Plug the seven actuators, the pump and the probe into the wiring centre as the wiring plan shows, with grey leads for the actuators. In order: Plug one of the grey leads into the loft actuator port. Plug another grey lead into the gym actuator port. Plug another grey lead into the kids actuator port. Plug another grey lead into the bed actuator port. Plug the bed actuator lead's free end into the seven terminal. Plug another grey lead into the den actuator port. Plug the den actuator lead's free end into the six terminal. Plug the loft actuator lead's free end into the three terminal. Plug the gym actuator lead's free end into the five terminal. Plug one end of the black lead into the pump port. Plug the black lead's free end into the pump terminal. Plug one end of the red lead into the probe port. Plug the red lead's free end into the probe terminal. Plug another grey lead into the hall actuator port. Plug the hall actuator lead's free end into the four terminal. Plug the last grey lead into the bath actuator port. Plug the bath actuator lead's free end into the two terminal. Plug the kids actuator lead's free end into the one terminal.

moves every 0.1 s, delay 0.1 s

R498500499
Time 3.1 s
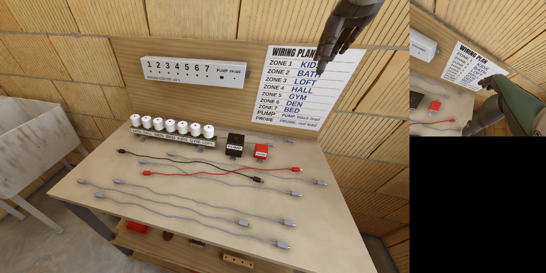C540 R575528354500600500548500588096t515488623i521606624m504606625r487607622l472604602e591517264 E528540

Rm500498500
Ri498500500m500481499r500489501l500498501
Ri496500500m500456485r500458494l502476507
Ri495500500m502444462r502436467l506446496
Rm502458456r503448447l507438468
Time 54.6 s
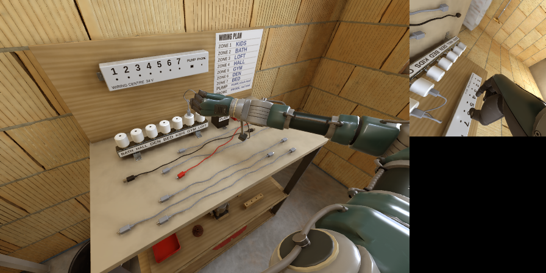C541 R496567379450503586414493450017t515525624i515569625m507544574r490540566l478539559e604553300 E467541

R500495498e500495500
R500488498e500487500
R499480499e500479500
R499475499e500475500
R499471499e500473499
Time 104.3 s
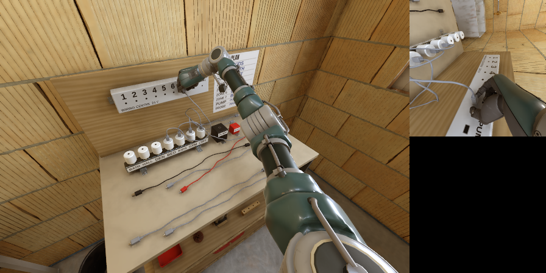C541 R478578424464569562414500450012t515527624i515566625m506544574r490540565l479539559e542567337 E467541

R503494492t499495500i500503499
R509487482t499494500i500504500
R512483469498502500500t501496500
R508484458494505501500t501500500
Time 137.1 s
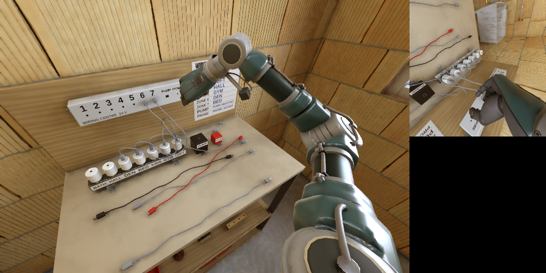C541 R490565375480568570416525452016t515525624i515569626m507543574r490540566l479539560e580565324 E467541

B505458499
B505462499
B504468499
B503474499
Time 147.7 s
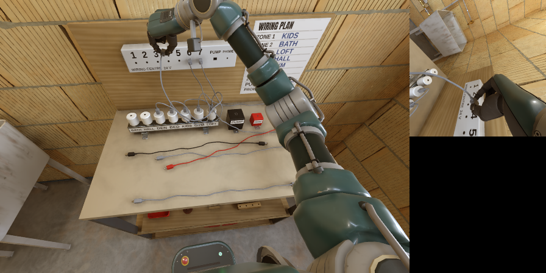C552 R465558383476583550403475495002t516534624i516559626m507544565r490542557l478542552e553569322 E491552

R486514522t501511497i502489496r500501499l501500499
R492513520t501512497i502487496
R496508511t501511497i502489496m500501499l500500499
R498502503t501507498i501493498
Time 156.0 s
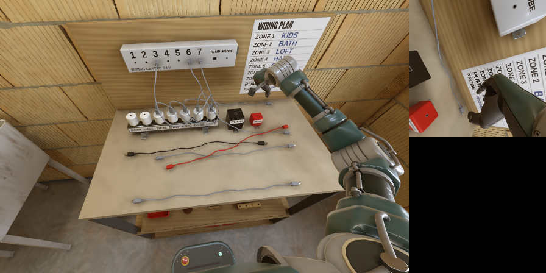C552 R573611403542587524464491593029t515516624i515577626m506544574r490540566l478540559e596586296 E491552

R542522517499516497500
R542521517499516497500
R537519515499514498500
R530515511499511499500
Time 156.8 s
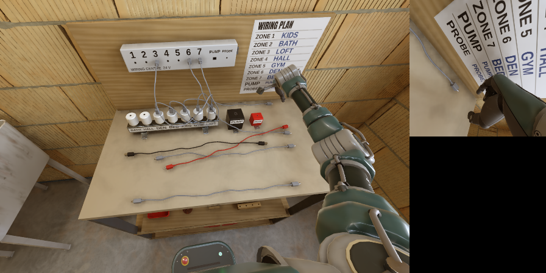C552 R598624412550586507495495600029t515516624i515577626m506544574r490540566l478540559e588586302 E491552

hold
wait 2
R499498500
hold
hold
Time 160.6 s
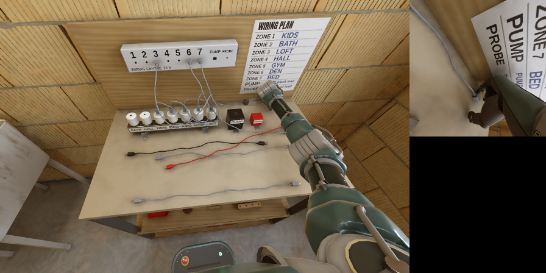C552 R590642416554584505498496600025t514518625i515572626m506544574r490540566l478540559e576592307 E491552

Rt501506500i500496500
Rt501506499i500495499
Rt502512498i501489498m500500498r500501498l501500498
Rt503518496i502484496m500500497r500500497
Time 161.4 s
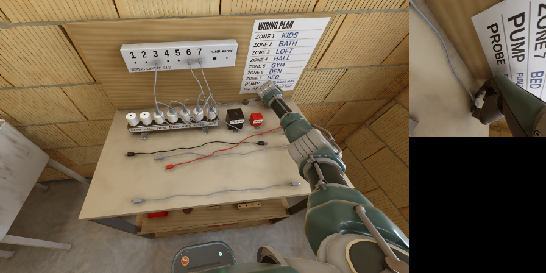C552 R590642416554584503500497600010t514529624i515564625m507544574r490540566l478539559e574591309 E491552

R499501502497504499500t503514497i502485496m500500497r500500497l501500497
R499501500498502500500t502515496i502485496m500500497
Rm500500497r500500497l501500497
Rt501511497i502488496m500500497r500500497
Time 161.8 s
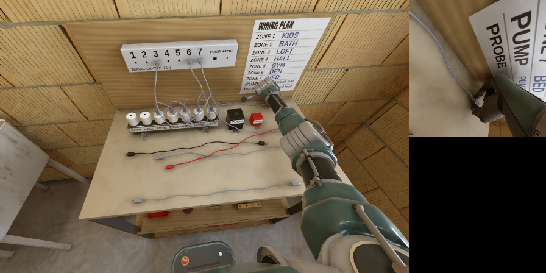C552 R590642417554584498503500600002t515534623i516558624m507544571r490540563l479540556e570589312 E491552

R500501498i502487496m500500497l500500498
Rt502512497m500500497r500500497l500500498
Rt502513496m500500497l500500498
Rt502514495i502487495m500500497r500501497l500501498
R500494497
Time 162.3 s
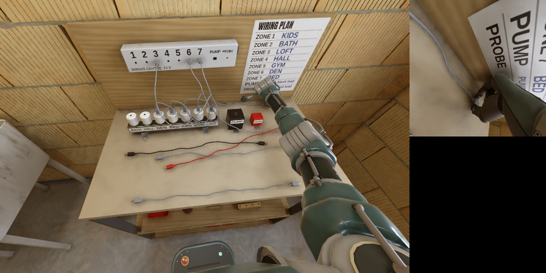C552 R590642417554584498503500600002t515534623i516558624m507544566r490540559l479540553e569589312 E491552

R500481497t502513496i502488496m500500497r500501498l500501498
R497464497500499500500t501510497i501490497r500501498e513490499
R491452495500497500500t501505499i501495499m500501498l500501499e518487496
R482451490500492500500t501503500i501496499r499502499
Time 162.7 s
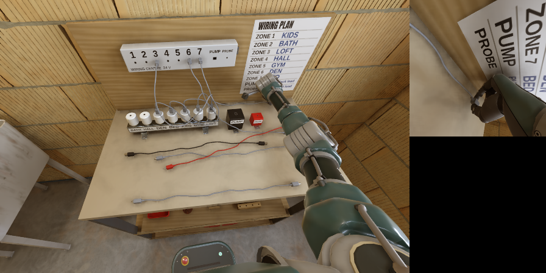C552 R589633416554584498502500600002t515534623i516558625m507544563r490541557l478541551e575586310 E491552

R470457484500487500500t501504499m500500501r499501500
R462465480500483500500t501507498i501494498
R458468479500481500500t501508497i501492497m499500500
R458470478500480501500t501509498i501491497
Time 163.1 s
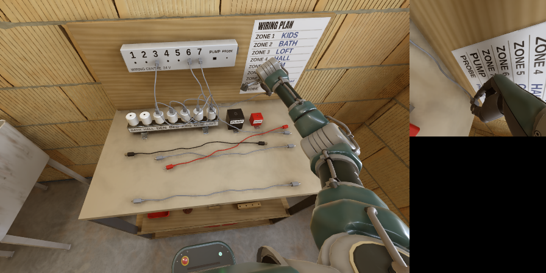C552 R576616411554584510483500598003t515533624i516558625m507544564r490542557l478542551e585586305 E491552

R458470478499480501500t501510497i501490496r500501499
R458470478499480500500t501512497i501489496
R458469479500480500500i502489496
R458469479500481501500t501513496i502488496e505491500
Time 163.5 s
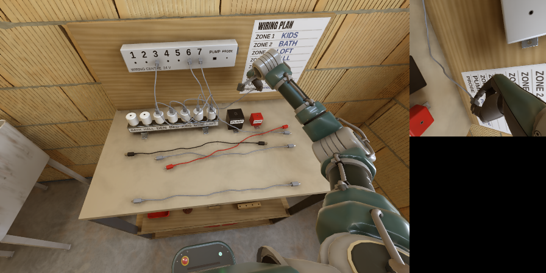C552 R559604403549584524455500589003t515534624i516558624m506545563r490543556l478542551e589584303 E491552

R459469479499481501500
R459469479499480501500
R459469478500480501500
R459468479500480500500
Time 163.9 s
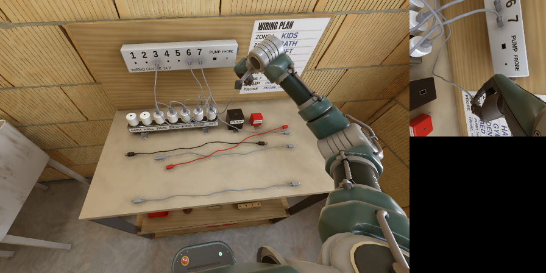C552 R542591395540584536432500573002t514534624i516558625m506545563r490543556l478542551e589580304 E491552

R459468479500481500500
R459468480500481501500t502510497i502490496
R460470480499480501500t502505498i501494498
R460470481499480500500t502504499i501496499r500500501
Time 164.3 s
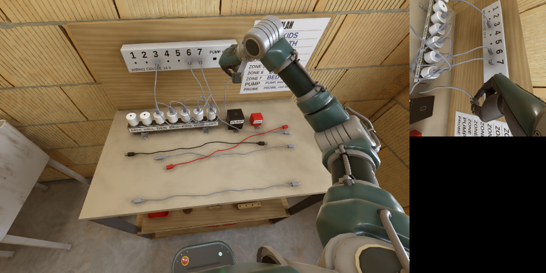C552 R523577386526584547412500548003t515533624i516558625m506545563r490543556l478542551e585576309 E491552

R459471482500481500500t501505499i500495499m500500501
R458472484500481501500i500496499r500499501l501500501
R458473487500480501500i500495499m500500502
R457475491500480500500i501494498
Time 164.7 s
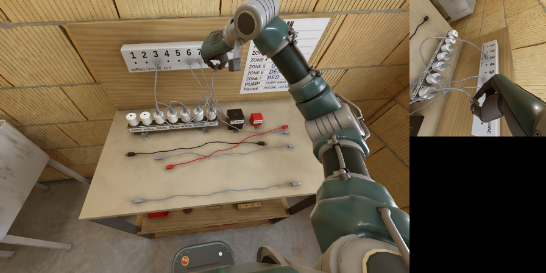C552 R505565380512584552402500522003t515533624i516558625m506545564r490542557l479542552e576571315 E491552

R455478495500481500500i501493498
R454484502499481500500i501494498
R454490511499482501500t501507498i501493498
R461498519500485501500t501509497i501492497m500500499r500501499
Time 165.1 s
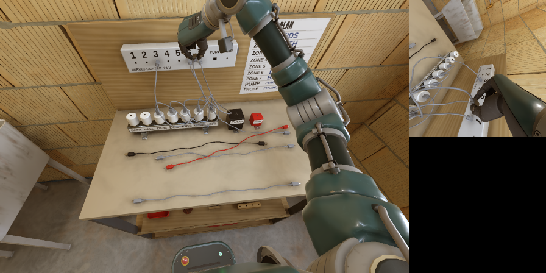C552 R488559380499585553400501498003t515533624i516558625m506545565r490542557l479542552e561565321 E491552

R472506525501490501500t501510497i501490497l500500499
R484511526501495500500t501511497i502489496m500500498
R492513524t501512496i502488495
R497511517t501513496i502487495
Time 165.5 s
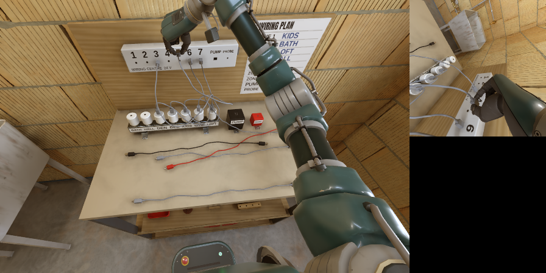C552 R478561391492585552401500485003t515534624i516558625m506545563r490543556l478542551e551563323 E491552

R499506508t502511497i502490497r500500499
R499501501t502507498i501494498
Rt502505499i501495499m500500501r499500500
Rt501505499r500500501l500500501
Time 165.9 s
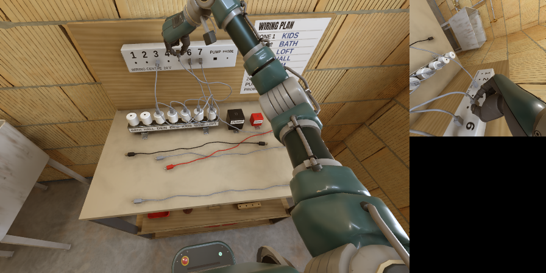C552 R478564395492585553401500485003t515533624i516558625m506545563r490543556l478542551e550563323 E491552

Rm500500502
Rr500500501
hold
hold
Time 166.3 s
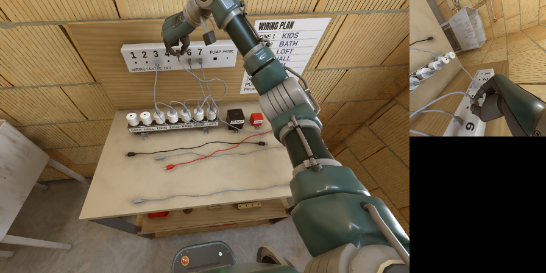C552 R478564395492585553401500485003t515533624i516558625m506545565r490543557l478542552e550563323 E491552

R499509499498500500500
R499520501496501500500
R498525502495501499500
R498521502495501499500
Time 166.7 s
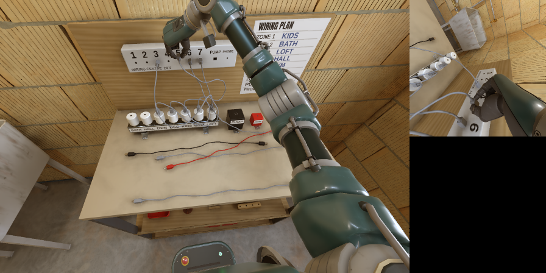C552 R478569395493586550401500486004t515533624i516558625m506545565r490543557l478542552e549566323 E491552

R498512502
R498504503
R498499504
R499499505
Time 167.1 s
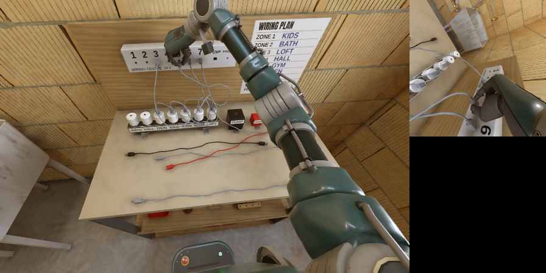C552 R477574397494588546401500487004t515533624i516558625m506545565r490543557l478542552e547566323 E491552

R499500505
R500500505
R500500504i500494497l501499501
Rt500508498i501492497m500500499l501500500
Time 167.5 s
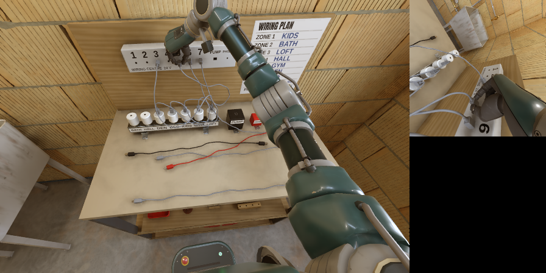C552 R477574400494588546401500487003t516533624i516558625m506545565r490543557l478542552e546565324 E491552

Rt499509497i501491497r500500499
Rt499511497i501490497m500500498l500501499
R499500501t499515495i502487495m500500499l500500499
R499501504t500523491i504479490
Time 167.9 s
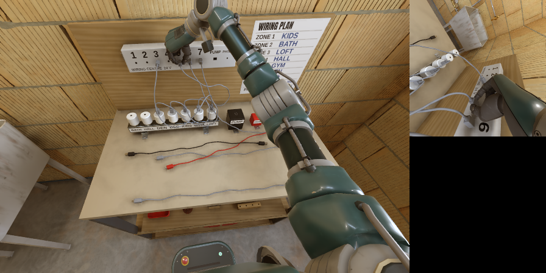C552 R477574400494588546401500486003t517533624i516557625m506545564r490543557l478542552e546565324 E491552

R500501507t501525490i505476489
R500501509t501526490
R500502510
Rt499525490i505476489m500500499r500501499
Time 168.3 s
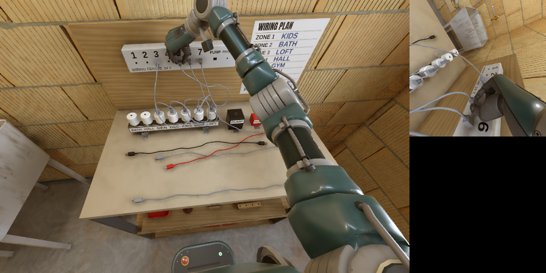C552 R477574402493589546401500486002t519534624i516557625m506545563r490542556l478542551e543563325 E491552

Rt500525489
hold
hold
hold
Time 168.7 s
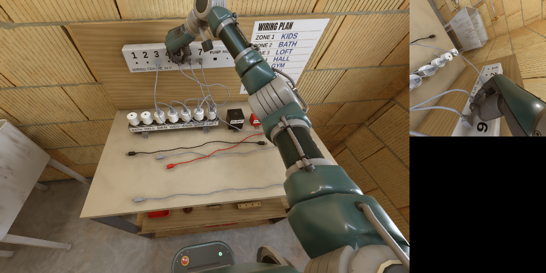C552 R477574403493588547401500485001t519535624i516557625m506545563r490543556l478541551e544564325 E491552

R502503509
R503503510
hold
hold
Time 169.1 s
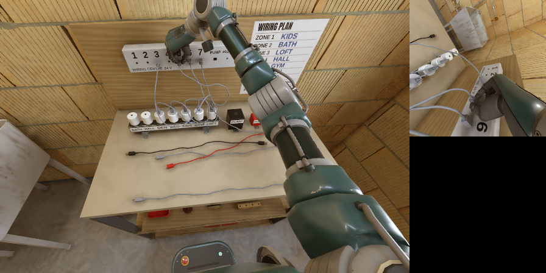C552 R477574403493588548401500485001t519535624i516558625m506545563r490543556l478541551e543563326 E491552

R503502511t499526489i505474487
R504502512t500527488i506472486
hold
hold
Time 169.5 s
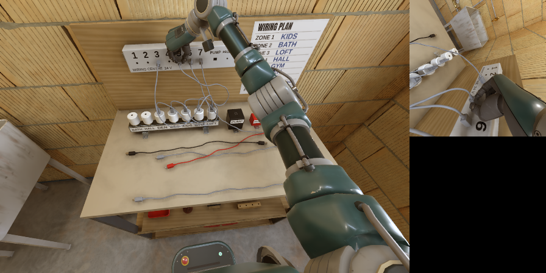C552 R477574404493588548401500484001t519535624i516558625m506545562r489543556l478541551e543563326 E491552

hold
R505505512
R505506513
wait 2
R503503507t499521491i504478490
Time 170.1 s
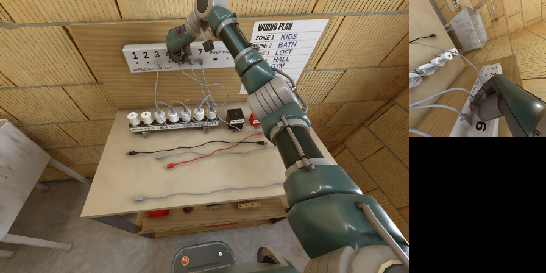C552 R477574404492587548401500484001t520535624i516558625m506545562r489543556l478541551e543563327 E491552

R500501501t499507498i501492498
R500500500t500499500i499500500
R500500500t500499500i499501500
R501501495t500498500i499501500
